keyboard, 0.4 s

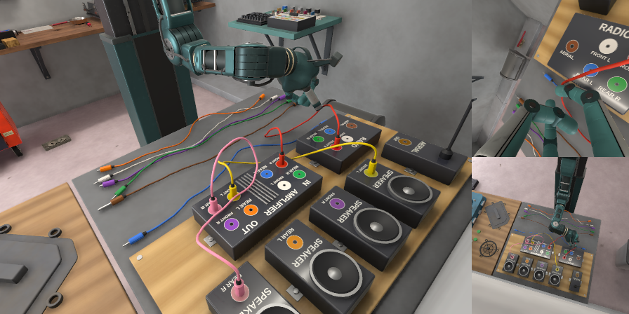R 177 331 644, 50 81 30, -63 58 -53, 27, tips 0 30 107, 16 9 152, -16 9 153. Base. Camera 436, -5 61 79, 100 8 0

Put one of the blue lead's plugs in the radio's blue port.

> d8 f35 w17 i5 e1 l1 x1
